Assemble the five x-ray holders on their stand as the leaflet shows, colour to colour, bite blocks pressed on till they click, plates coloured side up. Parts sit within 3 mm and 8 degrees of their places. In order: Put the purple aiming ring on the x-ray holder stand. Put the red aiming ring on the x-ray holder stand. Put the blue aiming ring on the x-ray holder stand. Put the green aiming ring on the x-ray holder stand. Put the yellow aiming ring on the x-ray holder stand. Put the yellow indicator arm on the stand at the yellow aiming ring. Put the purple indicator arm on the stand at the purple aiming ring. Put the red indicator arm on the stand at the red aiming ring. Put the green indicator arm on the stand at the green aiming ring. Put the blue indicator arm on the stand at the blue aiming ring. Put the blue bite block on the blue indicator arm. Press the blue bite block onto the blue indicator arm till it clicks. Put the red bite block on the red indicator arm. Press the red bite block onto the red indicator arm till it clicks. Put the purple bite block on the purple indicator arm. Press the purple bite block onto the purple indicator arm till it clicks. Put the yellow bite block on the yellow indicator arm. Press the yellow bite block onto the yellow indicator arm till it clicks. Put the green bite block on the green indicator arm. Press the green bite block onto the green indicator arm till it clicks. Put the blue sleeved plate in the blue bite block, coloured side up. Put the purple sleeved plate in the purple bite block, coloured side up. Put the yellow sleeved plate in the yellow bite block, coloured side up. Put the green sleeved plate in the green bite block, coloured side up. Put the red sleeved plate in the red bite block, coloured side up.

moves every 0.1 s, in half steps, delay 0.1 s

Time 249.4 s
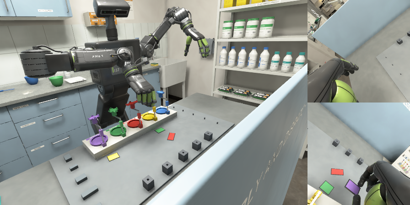C523 R483568403501600500567499426010t517527607i518560609m506544564r490541557l478541552e395517390 L552529478500600500433500574096t515512623i521394624m504394625r487393622l472396602e535475574

R388474447
R390476446500502500500r500501500
R390480446t500501499m500500501l500500501
R388484447t500500499i501496498m500500502r500500501
R394490451t499500499m500500503r500500502l501499502
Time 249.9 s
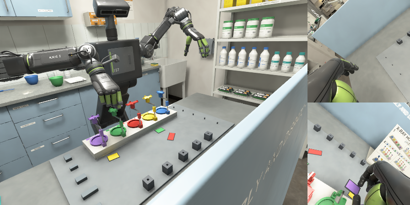C523 R453563388501600500567499425010t517527607i518559608m506544565r490542558l478541553e359521401 L552529478500600500433500574096t515512623i521394624m504394625r487393622l472396602e535475574

R405494455
R427504465r500500502
R449514476
R473512488
R492504496
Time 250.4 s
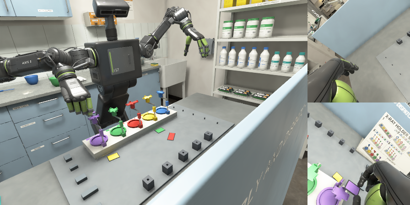C523 R435565379501600500567499425011t517526607i518559608m506544567r490542560l479540554e344525414 L552529478500600500433500574096t515512623i521394624m504394625r487393622l472396602e535474574

hold
R501498502498500501500
hold
R500498503
R503500510499498498500
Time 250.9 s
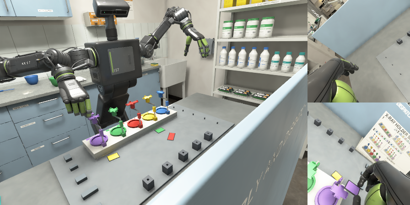C523 R435565379501600499567499425011t517526607i518559608m506544567r490542560l479540554e344525414 L552529478500600500433500574096t515512623i521394624m504394625r487393622l472396602e535474574

R506502521498494497500
R506504524498494497500
R504506522498494497500
R502510516
R502514509
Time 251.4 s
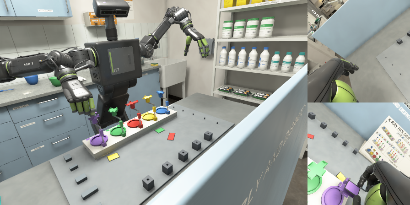C523 R436567384503600498570496429011t517526607i518559608m506544567r490542560l479540554e342526415 L552529478500600500433500574096t515512623i521394624m504394625r487393622l472396602e535474574

R501514504
R501512502
R500508500
R500506500
hold
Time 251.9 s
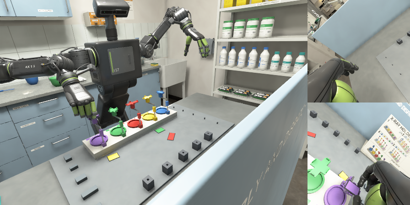C523 R437570384503600498570496429011t517526607i518559608m506544567r490542560l479540554e342526415 L552529478500600500433500574096t515512623i521394624m504394625r487393622l472396602e535474574

R500500503
hold
hold
Rt501502499m500499501l500500501
hold
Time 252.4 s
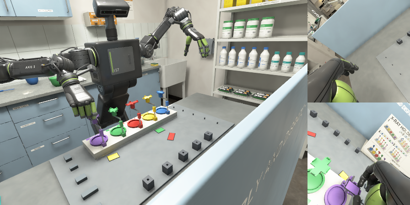C523 R437570384503600498570496429010t517526607i518559608m506544567r490542560l479540554e342526415 L552529478500600500433500574096t515512623i521394624m504394625r487393622l472396602e535474574

hold
R501498502
hold
R501498502
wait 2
R501486502
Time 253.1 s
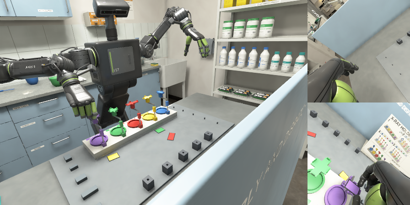C523 R437570384503600498570496429010t518526607i518559608m506543568r490542561l478540555e342526415 L552529478500600500433500574096t515512623i521394624m504394625r487393622l472396602e535474574

R500476500
R498474491
R495476484
R494484479
R496490478
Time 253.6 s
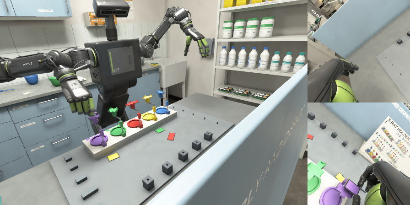C523 R436565381503600498570496429010t518526607i518559608m506543568r490542561l478540555e343525415 L552529478500600500433500574096t515512623i521394624m504394625r487393622l472396602e535474574

R497494487
R499496496
hold
hold
R503502513500496500500
R504504525500492500500
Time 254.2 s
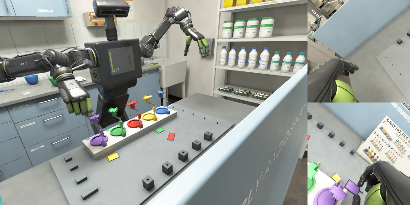C523 R436564379503600498570496429010t518526607i518559608m506543568r490542561l478540555e343525415 L552529478500600500433500574096t515512623i521394624m504394625r487393622l472396602e535474574

R504506528500492500500
R503508523500494500500
R502512516
R502514506
R501514502
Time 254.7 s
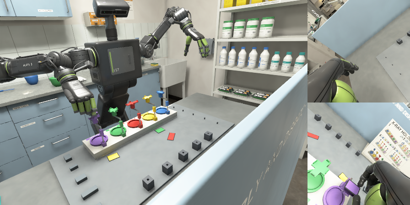C523 R437567384503600498574496433010t518526607i518559608m506543568r490542561l478540555e342526416 L552529478500600500433500574096t515512623i521394624m504394625r487393622l472396602e535474574

R500512503
R500508503
R500506503
hold
R500500500
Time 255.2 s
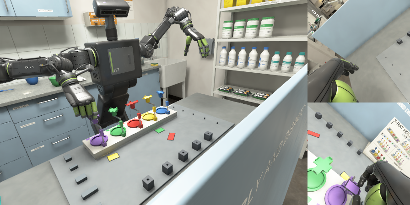C523 R437570384503600498574496433010t518526607i518559608m506543568r490542561l478540555e342526416 L552529478500600500433500574096t515512623i521394624m504394625r487393622l472396602e535474574

R499498498
R496498498
hold
hold
hold
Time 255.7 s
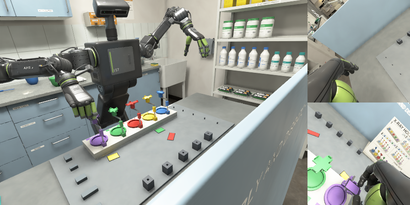C523 R436570384503600498574496433010t518526607i518559608m506543568r490542561l478540555e342526416 L552529478500600500433500574096t515512623i521394624m504394625r487393622l472396602e535474574

Rt500501499i500499499
Rt500500499i500499500
Rt500498500i500502500
Rt500495500i500504500
Rt499495500i499510499m500500502r500499501l500500501
Rt499500500m500500504r500499503l500500502
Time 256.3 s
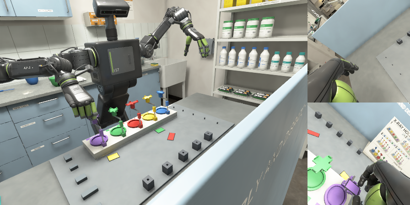C523 R436570384503600498574496433015t517523607i518562608m506543568r490542561l478540555e342526416 L552529478500600500433500574096t515512623i521394624m504394625r487393622l472396602e535474574

Rt500502500m500500504r500498503
Rm500500504r500499503l500500502
Rt500501500r500500502
Rr500500502
Rl501500501
Rr500500501
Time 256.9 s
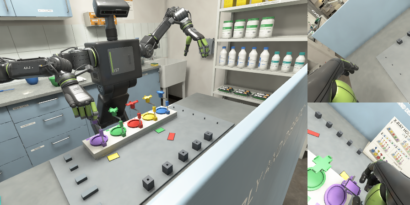C523 R436570384503600498574496433017t517524607i517569607m506543574r490540566l478540558e342526416 L552529478500600500433500574096t515512623i521394624m504394625r487393622l472396602e535474574

hold
R501486502500498500500t498490503i498511503l500499501
R501468502
R506458498500486500500t499492502
R517462489500466500500
R527480482501450502500
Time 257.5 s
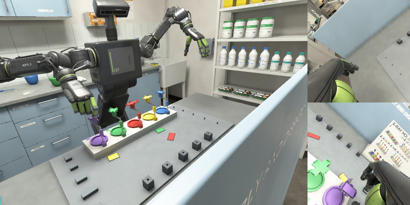C523 R437564383503600498579496439032t515514610i515580610m506543574r490540566l478539559e343525415 L552529478500600500433500574096t515512623i521394624m504394625r487393622l472396602e535474574

R533502477500440503500
R534520476498434501500
R534532476500434500500e543490461 Le502500499
R534542476498436501500
R533546477498438501500
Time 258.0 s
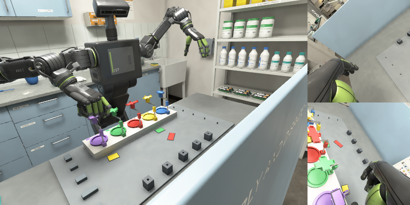C523 R446568377502600501600498491033t516514610i515580610m506543574r490540566l478539559e354523405 L552529478500600500433500574096t515512623i521394624m504394625r487393622l472396602e535474574

R531558481498440501500
R531562481497442500500
R525566483497448500500
R520568487498458501500
R514562492498472501500
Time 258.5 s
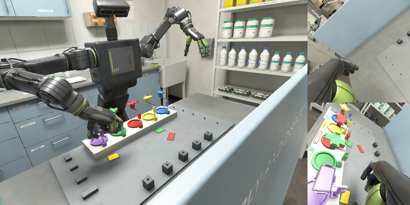C523 R454585371501600501591499542033t516514610i515580610m506543574r490540566l478539559e372527395 L552529478500600500433500574096t515512623i521394624m504394625r487393622l472396602e535474574

R508552497499484498500e531516488
R503534500499494498500e518508494
R500514503
hold
R498498501
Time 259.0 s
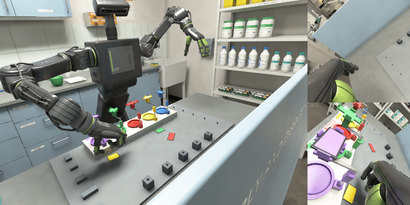C523 R456595370501600501586499551033t516514610i515580610m506543574r490540566l478539559e376530394 L552529478500600500433500574096t515512623i521394624m504394625r487393622l472396602e535474574

hold
R500506500
R500524500498500501500
R499534498
R498530501
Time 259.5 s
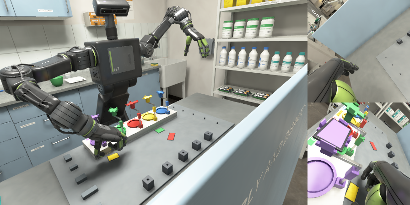C523 R456600370500600500586500551033t516514610i515580610m506543574r490540566l478539559e377531393 L552529478500600500433500574096t515512623i521394624m504394625r487393622l472396602e535474574

R498524501
R500518503
R500510503
hold
R500506503501498502500
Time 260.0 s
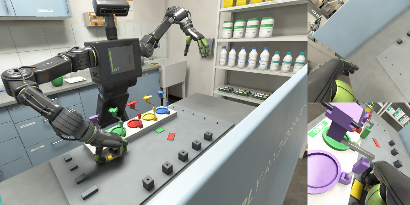C523 R456604370500600500586500551033t515514609i515580610m506543574r490540566l478539559e377533393 L552529478500600500433500574096t515512623i521394624m504394625r487393622l472396602e535474574

hold
hold
R500504503t501505498i501495498
R498502504
R498500504
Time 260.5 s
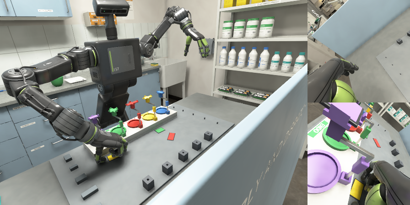C523 R456604370500600500585500552028t516517608i516576608m506543574r490540566l478539559e378533393 L552529478500600500433500574096t515512623i521394624m504394625r487393622l472396602e535474574

R498496501t500503499i501494500
R498496501t500505499
R498498501i500495500
Ri500494500
Rt500499500i500497499
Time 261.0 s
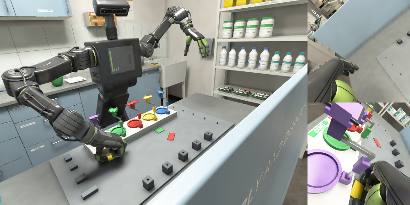C523 R456604370500600500585500552022t516520607i517571609m506543574r490540566l478539559e378533393 L552529478500600500433500574096t515512623i521394624m504394625r487393622l472396602e535474574

Rt500502499i501495498m500500497r500500497l501500498
R498500501t500503499
Rt500505499i501494498m500500497r500500497l501500497
R500500503m500500497r500500497
Rm500500497r500500497l500500498
Rm500500497r500500497l500500498
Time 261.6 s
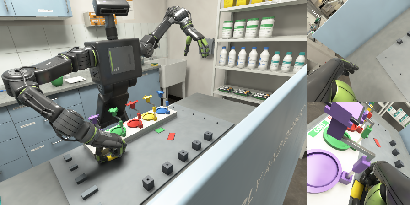C523 R456604370500600500585500552022t517520607i517571608m506543569r490540562l479539556e378533393 L552529478500600500433500574096t515512623i521394624m504394625r487393622l472396602e535474574

hold
Rm500500497r500501498l501501498
hold
hold
R498496501m500501499r500501499l500501499
R498490501500502500500
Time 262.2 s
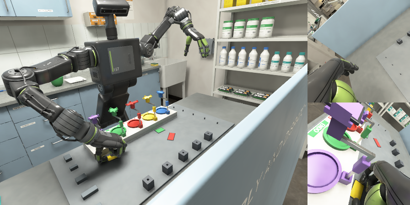C523 R456604370500600500585500552022t517520607i517571608m506544565r490541559l479541553e378533393 L552529478500600500433500574096t515512623i521394624m504394625r487393622l472396602e535474574

R500474500500506500500
R503460498500514500500r499501499
R509462493500534500500
R515474486499554498500
R515488481499566498500
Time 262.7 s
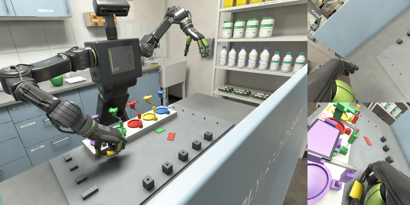C523 R457597367500600500596500529022t517520607i517571608m506544564r490542558l479541552e373530394 L552529478500600500433500574096t515512623i521394624m504394625r487393622l472396602e535474574

R517498479500570500500
R517504482500564500500
R513508485499558498500
R511508489499544498500
R508508494499530498500
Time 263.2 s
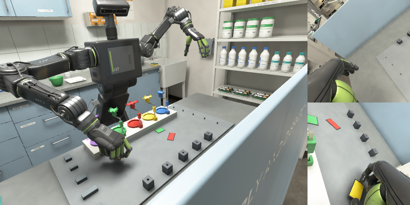C523 R461599362500600500597500475022t517520607i517571609m506544564r490542558l479541552e371528395 L552529478500600500433500574096t515512623i521394624m504394625r487393622l472396602e535474574

R503504498499516498500
R500500500
hold
hold
R501504502500498500500
R503512500500494500500e509498495
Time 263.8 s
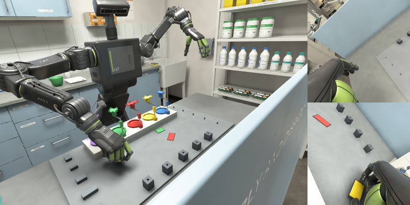C523 R462600362501600499595499469022t517520607i517571609m506544564r490542558l479541552e372528395 L552529478500600500433500574096t515512623i521394624m504394625r487393622l472396602e535474574

R503514500
R501510502
R501508502500498500500t499504498
R498510501
R498506501500500500500
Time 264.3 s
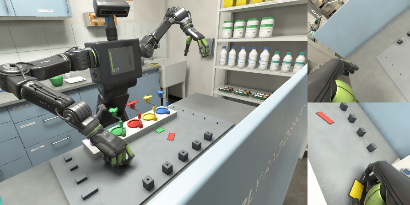C523 R463604361501600500596499472022t517520607i517571609m506544564r490542558l479541552e374529394 L552529478500600500433500574096t515512623i521394624m504394625r487393622l472396602e535474574

R500504503
R500502503
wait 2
Rt499503498i501495498
Rt500501500i501498500
Rt500499500i500501500
Rt499496500i499503500
Rt498495501i499506500
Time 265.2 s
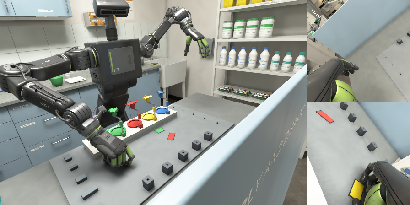C523 R463604361501600499596499472023t516520607i517571608m506544564r490542558l479541552e374529394 L552529478500600500433500574096t515512623i521394624m504394625r487393622l472396602e535474574

Rt499493503i498510501m500499504r500500503l500498502
Ri499510501m500500506r500500504l501498503
Rt500494502i499507500m500500506r500499503l500499505
Rt500494502i500500499m500500505r500500502l500500504
Ri500497499m500500504r500500502l500500503
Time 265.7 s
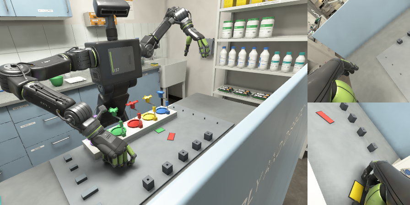C523 R463604361501600499596499472033t515515608i515583609m506544571r490541561l478539557e374529394 L552529478500600500433500574096t515512623i521394624m504394625r487393622l472396602e535474574

Rt501494502r500500502
Ri500498500r500500502l501500501
Rr500500502
R494502502t502502499i501496500r500499502l500500501
R494484502500504500500t500502500i500497500
R495466504500512500500t500504499i500496499m500500497r500500498l500500498
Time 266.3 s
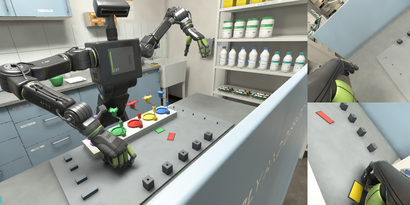C523 R463604361500600500596500472030t516515609i516577608m506544574r490541565l478539559e374529394 L552529478500600500433500574096t515512623i521394624m504394625r487393622l472396602e535475574

R495460504500532500500t500504498i500496499r500500497
R494468505500550500500t500499499i500500499m500499500r500500499l501500500e486498505 Le502500499
R495476506500566500500t500498500i500499500m500500502r500500502e491516505 Le502500499
R494484505500578500500t501500499i500502500m500500503
R492488503500582500500r500500502l500500501
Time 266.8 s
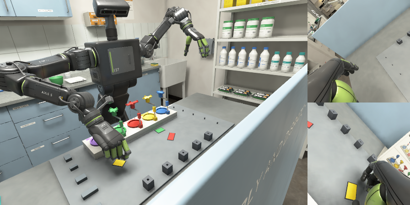C523 R461596362499600500576500435027t516517608i516574607m506544573r490540565l479539559e371529395 L552529478500600500433500574096t515512623i521394624m504394625r487393622l472396602e535475574

R494490502500582500500
R494494505500584500500
R492498506500584500500
R492500506500578500500e561504483
R494502505501572502500
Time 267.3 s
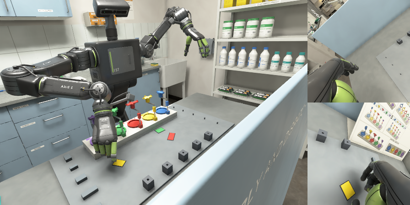C523 R459595363501600500509500400026t517519606i516576607m506544575r490540566l479539560e382532392 L552529478500600500433500574096t515512623i521394624m504394625r487393622l472396602e535475574

R494504505500560503500
R495508506501544502500
R495506504501524502500e525498496
hold
R498498501500502500500
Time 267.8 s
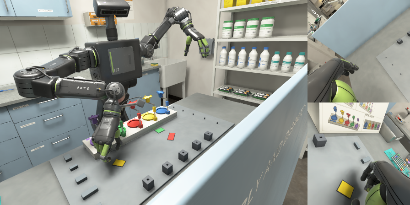C523 R458596363500600500469500405026t517519606i516576607m506544575r490540566l479539560e391532390 L552529478500600500433500574096t515512623i521394624m504394625r487393622l472396602e535475574

hold
hold
R504512502500496500500
R508526501
R504532502500496500500
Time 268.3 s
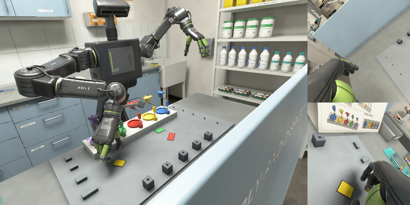C523 R459598364500600500470500405026t517519606i516576607m506544575r490540566l479539560e392534390 L552529478500600500433500574096t515512623i521394624m504394625r487393622l472396602e535475574

R501526502
R498520501
R498514501
hold
R498500501
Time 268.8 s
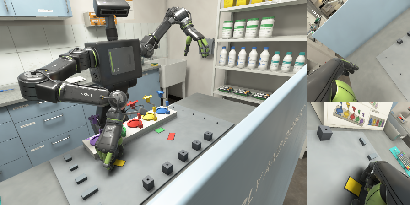C523 R459604364500600500471500404026t517519606i516576607m506544575r490540566l479539560e393536390 L552529478500600500433500574096t515512623i521394624m504394625r487393622l472396602e535475574

Ri500500501
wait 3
R498500501t500504500i500495500
hold
Rt500504500
Ri500495500
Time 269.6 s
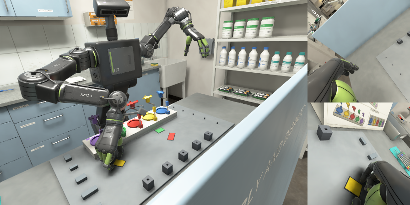C523 R459604363500600500471500404020t516522606i517572607m506544575r490540566l479539560e392536390 L552529478500600500433500574096t515512623i521394624m504394625r487393622l472396602e535475574

hold
Rt500496500i501495500
Ri501496500
Ri501496500
Ri500496501
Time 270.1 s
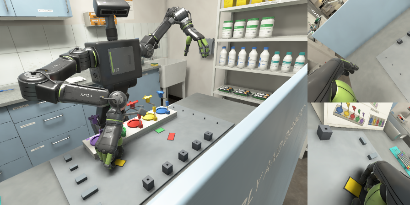C523 R459605363500600500471500404020t516520606i518565607m506544575r490540566l479539560e392536390 L552529478500600500433500574096t515512623i521394624m504394625r487393622l472396602e535475574

Ri500496501
R498500501i500496500
Ri500495500
Ri500495500
R500500503t500501500i500499500
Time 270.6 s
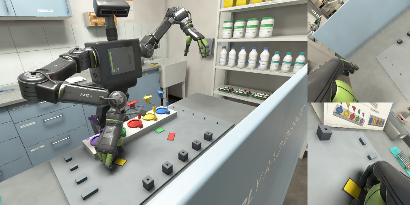C523 R459604363500600500471500404019t516519606i518561608m506544575r490540566l479539560e392536390 L552529478500600500433500574096t515512623i521394624m504394625r487393622l472396602e535475574

Rt500504499i500498498m500500498r500500499l500500499
Rt500505499i500497498m500500497r500500497l501500497
Rm500500497
Rt500502499m500500497r500500497l501500497
Ri501495498m500500497r500500497
Rm500500497l500500498
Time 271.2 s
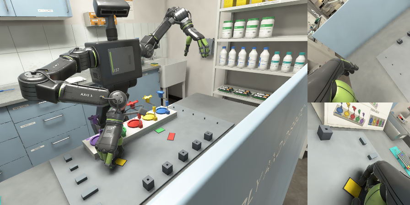C523 R459604364500600500471500404017t516521607i518563608m506544569r490540561l479539556e393536390 L552529478500600500433500574096t515512623i521394624m504394625r487393622l472396602e535475574

Rm500500497r500500497l500500498
R498498501
R498494501m500500497r500501498l500501498
R498480501
R498456501
R503434510498496501500t500502499m500501499r500501499l500501499
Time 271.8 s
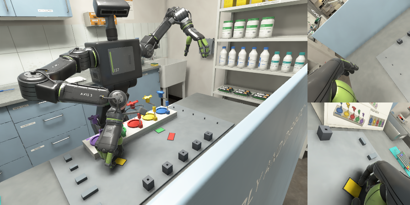C523 R459602364500600500471500404017t516521607i518563608m506544565r490541558l479540553e392534390 L552529478500600500433500574096t515512623i521394624m504394625r487393622l472396602e535475574

R510416530500486500500
R521416550500476500500
R529424566500468500500e503466498
R533436578498462501500e510468497
R535444584500460500500e514474499
